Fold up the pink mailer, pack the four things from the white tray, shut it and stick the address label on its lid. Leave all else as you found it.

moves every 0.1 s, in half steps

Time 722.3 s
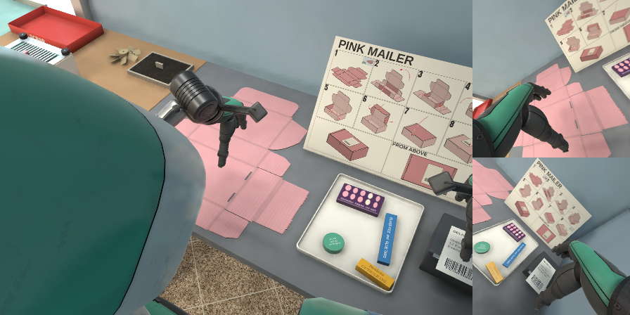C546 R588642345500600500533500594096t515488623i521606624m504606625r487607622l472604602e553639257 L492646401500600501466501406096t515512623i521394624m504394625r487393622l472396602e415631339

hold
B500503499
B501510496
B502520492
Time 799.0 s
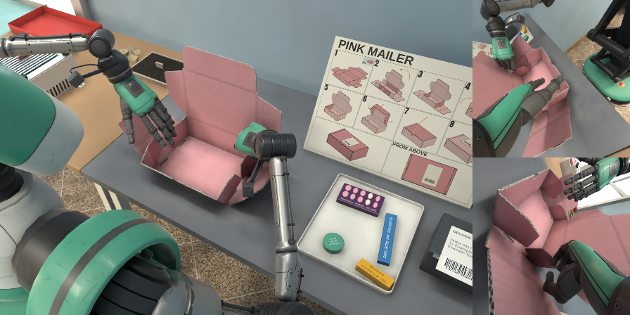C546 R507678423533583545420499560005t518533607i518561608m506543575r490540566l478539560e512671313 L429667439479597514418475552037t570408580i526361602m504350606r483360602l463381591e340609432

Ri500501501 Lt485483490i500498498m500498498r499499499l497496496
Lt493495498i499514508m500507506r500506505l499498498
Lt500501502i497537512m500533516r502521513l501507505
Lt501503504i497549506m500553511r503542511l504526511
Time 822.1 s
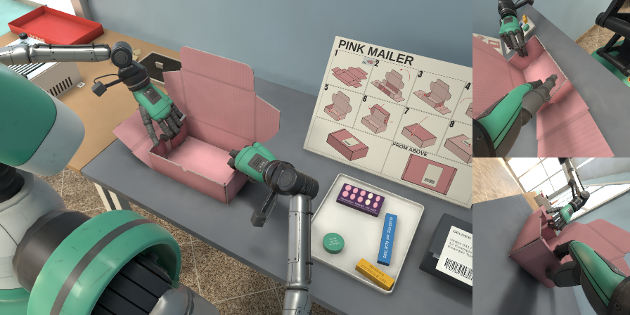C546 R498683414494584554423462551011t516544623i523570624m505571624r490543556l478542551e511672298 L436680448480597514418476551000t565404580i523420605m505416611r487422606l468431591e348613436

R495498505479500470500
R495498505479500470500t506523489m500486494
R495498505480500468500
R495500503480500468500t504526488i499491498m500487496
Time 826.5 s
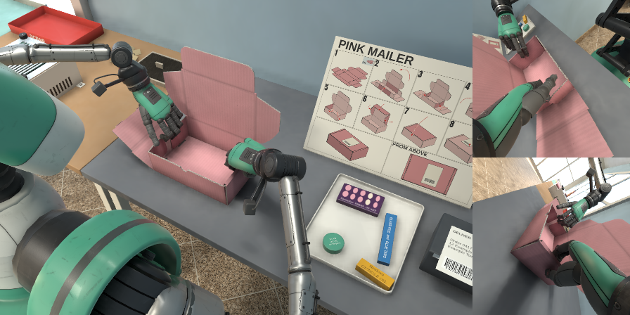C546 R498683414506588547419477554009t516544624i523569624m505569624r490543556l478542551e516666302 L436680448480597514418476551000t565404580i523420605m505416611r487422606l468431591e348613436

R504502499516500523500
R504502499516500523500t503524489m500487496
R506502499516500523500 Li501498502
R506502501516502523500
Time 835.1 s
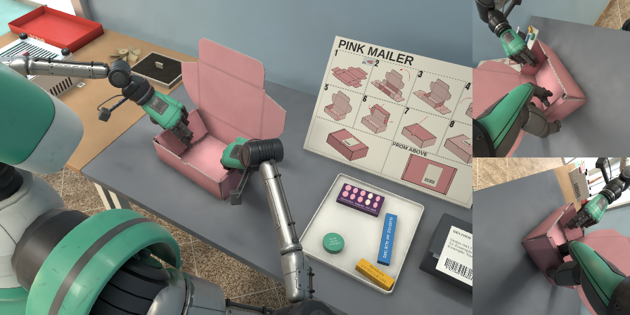C546 R498685416529589535418505556004t515547623i524567624m507565623r490544556l478542551e518663309 L450685450515593535420491559049t515475625i523400626m506422626r490460566l478461560e346617435

L498506500513502496500t500497500
L498508500509502498500t500497500
Lt500497500
L500504502t500496500
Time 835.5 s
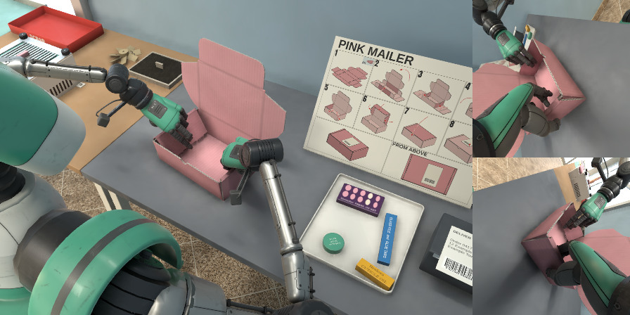C546 R498685416529589535418505556004t515547623i524567624m507565623r490544556l478542551e519664309 L450685450517590540420490559045t515472625i523400626m506423626r490460566l478461560e344616435

L500504502
Lt500497500
Lt500497500
Rt502523488i499492498
Lt500496500
Lt500494498i501500500m500505499r500500499l501500499
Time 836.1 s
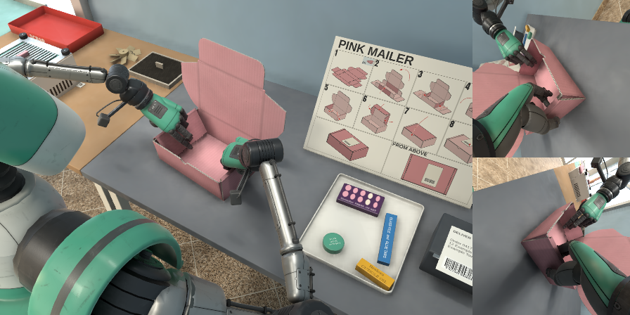C546 R498685416529589535418505556004t515547623i524567624m507565623r490544556l478542551e519664309 L450686451517590539420490559042t515468625i523400626m506423626r490460566l478461560e345616435

L500502500r500500498l501500498
L500502502498500500500t500492497i500501500m500507498r500500497
L504500511494504491500t501492497i500501500r500500497l500500498
R500504500502500502500 L506500520487508483500t501491497m500506498l500500498
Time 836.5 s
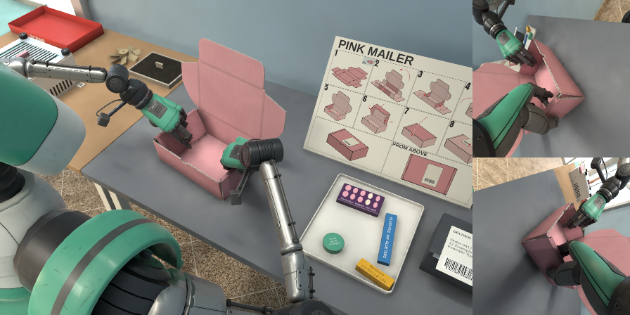C546 R498685416529589535418505556004t515547623i524567624m507565623r490544556l478542551e519664309 L450686451520591537420493560036t515466624i523405627m506425625r490460564l479461558e344617435

R500504498508500510500 L503500517484508479500t501491497i500499500m500506499r500499498
R500506498515498519500 L498500510482504476500t501491497m500507498r500499498l500499498
R503506496520498524500 L495500505482500476500t501491497i500499499m500508498
R503508496519500526500 L495500505482498476500t501491497i500501500r500499498
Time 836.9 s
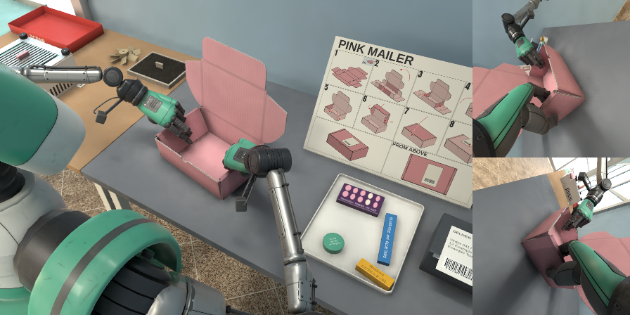C546 R498685416520588543417491556004t515547623i524567624m507565623r490544557l478542551e518665304 L451686453535590525423513563032t515462623i523405627m506426625r490459561l478460555e340624433

R503508496519500526500 L495502505482498478500t502491497m500508498
R503508496519500526500 L497504506482500478500t502491497i500501500m500509497l501500499
R500510498521500527500 L497504504482500476500t502491497i500502500r500500499
R500508498521500527500m499488494 L495502503482500476500t502490496m499509497
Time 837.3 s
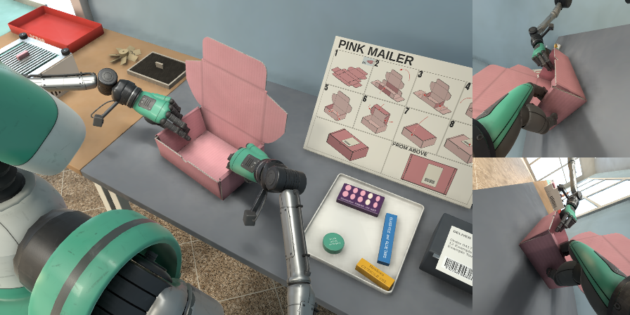C546 R498686416505583555421470553004t514547623i523567624m507566624r490543556l478542551e515667296 L450686454550586513427533559027t515459622i523407627m507427625r490459560l479459554e336631431

R500508498521500527500 L495502503482500478500i500502501m499509497r500499498l500500499
R500508500520498524500 L497504504484500479500i500502501m499510497e496538487
R500506500515498517500 L501506504491498486500i500503501m499512496
L501506504495498495500t503494498i500504500m499514495l500500499
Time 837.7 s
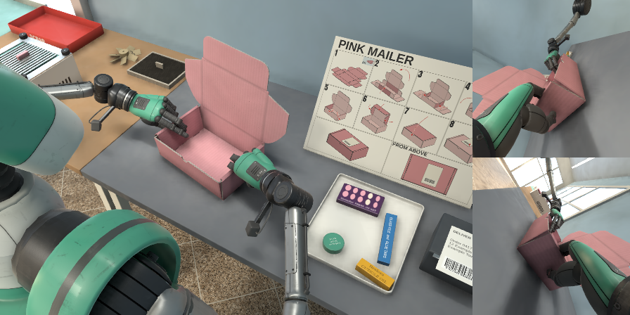C546 R498686416495577564427454551007t512546623i523569623m507566624r490543556l478542551e510671293 L450686454561579505432549555024t515456620i523407628m506426625r490458558l478459553e335638428

Rt506524488 Lt503492498i499505501m499514495r500500499l500499499
Lm499515494
Lt504491497m499516494l500499499
Lt504490496i500504500r500499499
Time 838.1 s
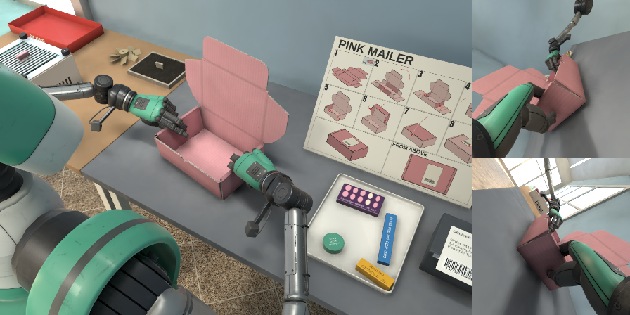C546 R498686416495577564428453551007t512546623i523569623m507566624r490543556l478542551e510671293 L450686454561579504432550554023t515456620i523408628m506427625r490458558l478459552e335638428

L502502502t504488496i500506501m499516494
R502504500506494503500 L502502502500500500500
R502504502499494496500t507524488 L504502499505498507500t504488496m499518493r499500499l500500499
R503502507492494490500 L505502495511496516500e496492499
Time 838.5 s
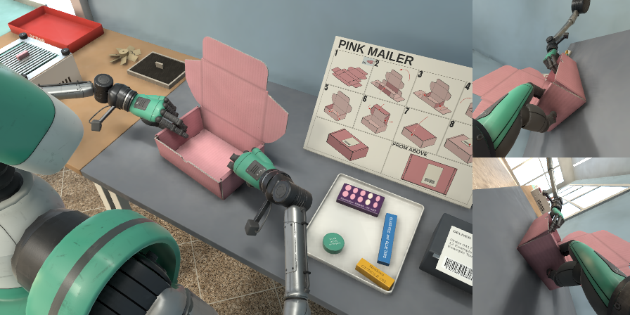C546 R498686416498579561426458552006t513546623i523568623m507566624r490543556l478542551e511670293 L450686454558581507430545555021t515456621i523412629m506428625r490457557l478458551e335637429

R502500509485494483500 L506500491516494523500
R502498511481496480500 L509498487517492526500t504486494i500501500
R502498511478496477500t507523489i500494499m498487493 L509498485519492528500i500502500m499515494
R502496511476498475500 L509496483521492530500t504484493
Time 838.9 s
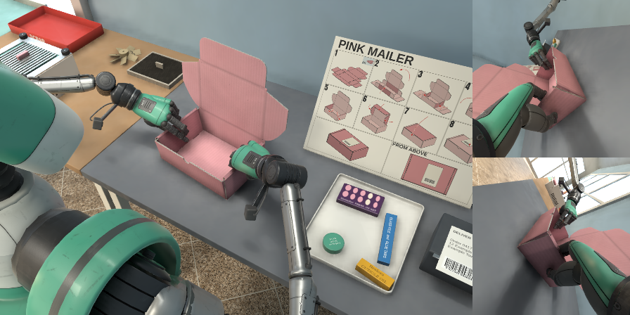C546 R499686417508586550421475556004t514547623i523566624m506566624r490543556l478542551e516665299 L450687452543588519421526556020t516458622i523416629m506431624r489457556l478458551e335632430

R500496512476498475500 L509496483521492530500t503483492i500501499m499512495
R500496512476498475500t506523489i499493499m500486494 L509498483521492530500t503482492
R500496510478500477500 L507498485517492526500t503481491i500497499
R498498508481500480500 L506498489514494521500i500496499m500509497e524470513
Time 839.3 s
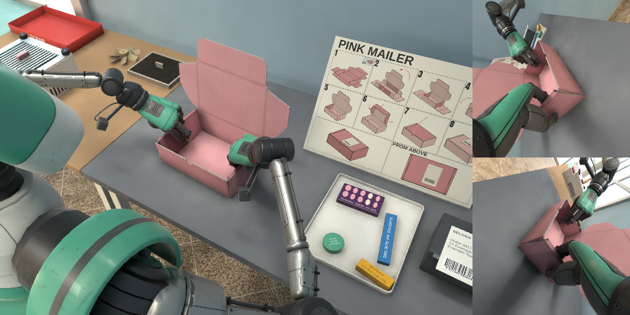C546 R501685418526591534418501558004t515546623i524565624m506565623r490543555l478542551e519662310 L450686451522591536415499553017t517459623i522421629m505433622r489457556l478458551e340624433

Rt505526487 L503498493508496512500i500496499
R498498502496500497500 Lt502480491i501496499
Li501496499
R498498502500500500500 L502500498t501480491i501495499m500508498
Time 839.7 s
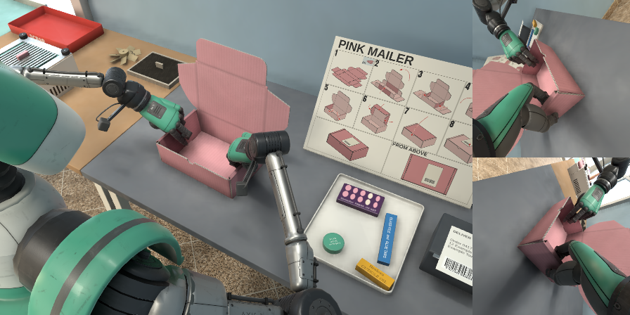C546 R501685419528591531418506558004t515546624i524565624m506564623r490543556l478542551e520661313 L450686450518591538415495552017t517459623i522422629m505433622r489457556l478458551e341622434

Li500495499
R496500499 Li500495499
R496504497500504500500 L500500500495500493500i500496499
R495508495500506500500 L498500500489500484500i500496499
R494514497498506500500 L496500501484498479500i500496499
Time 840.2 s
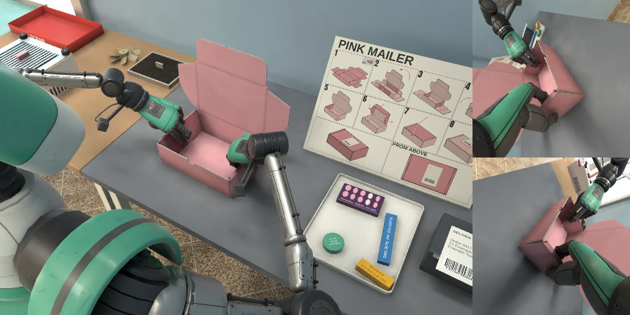C546 R501685418530590531420506559004t514546624i523565624m506564623r490543556l478542551e520662312 L450686450523591535415502553016t517459623i522422629m505433623r489457556l478458551e339623433

R496518497496502499500 L498500502484498479500t501480491i500496499m500509498
R496518499 L500502502484500479500t501481491i501495499m500510497
L500502502484500479500i501496498
Rt507527486m499489495 L499502504484500479500m500511496
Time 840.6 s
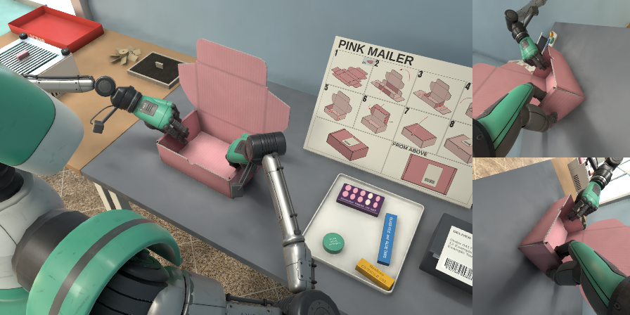C546 R501685418531590530421507560004t513545624i523564624m506564622r490543555l478542551e519662312 L450686450537590524417521551016t516458622i522421629m506432624r489457556l478458551e335628430

L502502502486500479500
L502502502486500479500m500513495
R496522497m500490496 L500502502484498479500t503481492i500500499m500514495
R496544497 L500502502484498477500i500501500
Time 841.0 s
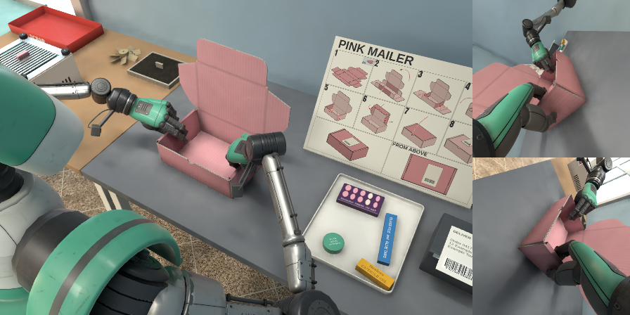C546 R501686418531590530421507560004t513545624i523564624m505564622r490543555l478542551e519662312 L449687450550585515421538548017t515457622i523419627m506431624r489457556l478458551e332634428

R496566497t506528485i499493497m501492498 L502502502486500479500m499515494
R496570497 L504502501491500486500t503481492i500502500m499518493
R503504505500500500500 L503504505500500502500t504482492
R505504505 L505504505
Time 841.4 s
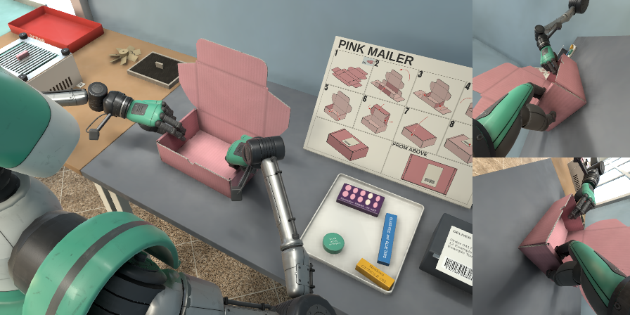C546 R501686418532589532421506561004t512545624i523564623m506564622r490544555l478542551e519662311 L449687450557582510424547545014t514454622i523421627m507430625r489457556l478458551e331638426

Lt504478492i500506498m499524491
hold
Rt505527486i499492498m499491497
Lt503477490
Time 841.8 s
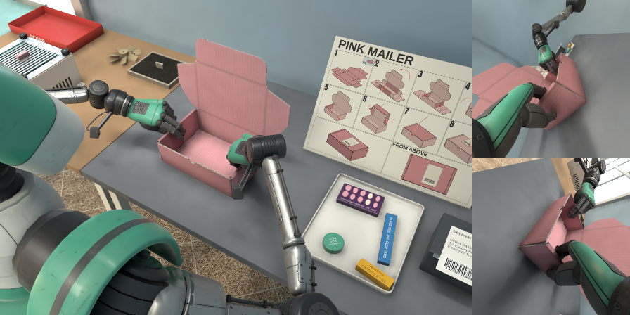C546 R502686419532589533421506561004t513546623i523565623m506565623r490543556l478542551e519662311 L449687451556582511424546545009t516454623i523427625m508432626r489457556l478458551e331637426

hold
L507498497506502503500
L513496496515504509500t504478489i500499500m497523489
L517494495519506518500
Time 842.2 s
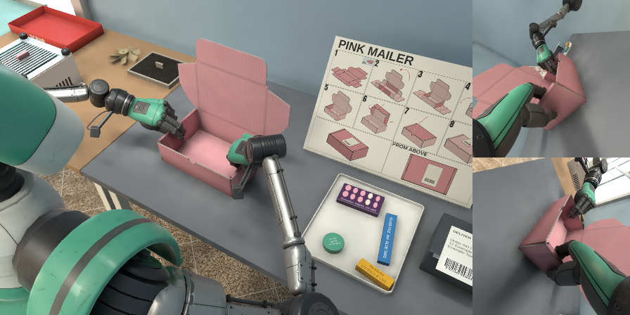C546 R502686419532589532421506561004t513546623i523565623m506565623r490543556l478542551e519662311 L449686451553583515423541548009t516454624i523427625m508433626r489457556l478458551e331636427

L518494491521504527500
L516496491521500530500
L514500491519500530500t504474487m498519491e531458520
L514504492517500528500e533464519
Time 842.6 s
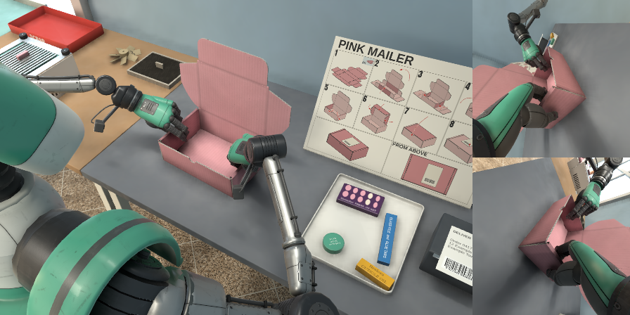C546 R502686419532589532421506561004t513545623i523564623m506564623r490543556l478542551e519662311 L451686451536589527418517554010t516456624i523426625m507437625r489457556l478458551e336628431

L514508492515500525500e533472517
L514514492514500523500t503473487m500516492e535478517
L511520494512500523500
L509538496509500516500t503469484m500513495
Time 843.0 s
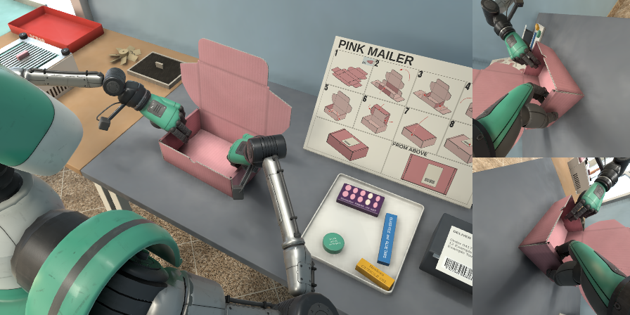C546 R502686419532589532421506561004t513545623i523564623m506564623r490543556l478542551e519662311 L451686451522590537416497555010t516457625i523426625m506439623r489457556l478458551e342623434

L507564495502500509500
L505566497
L503562496
R505504507500500500500 L505506507498500502500
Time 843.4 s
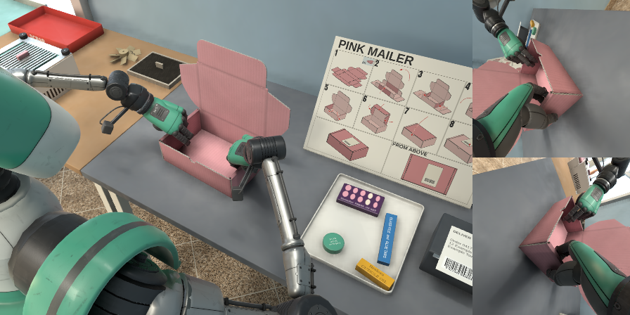C546 R502686418532589533421506561004t513545623i523564624m506564623r490543556l478542551e519662311 L452688451521589541416495554011t514460625i523426625m506441622r489457554l478458551e344623434

hold
Rt504527487m500491497 L507508507500500498500
L502508498
hold
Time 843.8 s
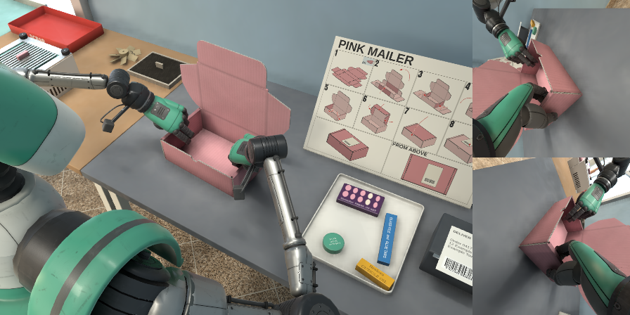C546 R503686419533589533421506562004t513546623i523565624m506564623r490543556l478542551e520662311 L453688452521589541417495555010t515458625i523426625m506439623r489457556l478458551e343624434

Rt503518492i499494499m500494498 Lt502479491m500509497
Rt501504499i500499500m500498500 Lt501495498m500502499
Rt500499500i500501500m500501500 Lt500501500i500499500m500499500
Rt500499500i500501500m500501500 Lt500501500i500498500
Rt500499499i500502500m500502500 Lt500501500i500497500m500498500
